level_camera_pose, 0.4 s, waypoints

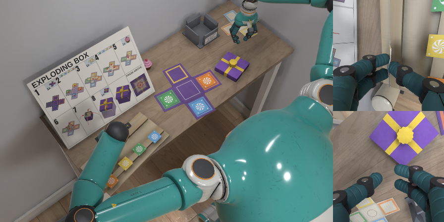R 308 1111 1035, 1 100 -1, -99 1 -15, 16, tips 0 -17 145, 12 16 146, -12 16 146. L -212 1144 554, -28 92 26, 65 38 -66, 0, tips 0 7 145, 12 -6 146, -12 -6 146. Base. Camera 2021, 0 85 52, 100 0 0
R577778509501600499401501485016t500500500i500500500m500500500 L447786388472592526565538434000t500500500i500500500m500500500 B500500500

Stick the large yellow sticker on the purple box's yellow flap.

Rt500499500 L462787407473592529561540431000t500495498i500504498m500504498
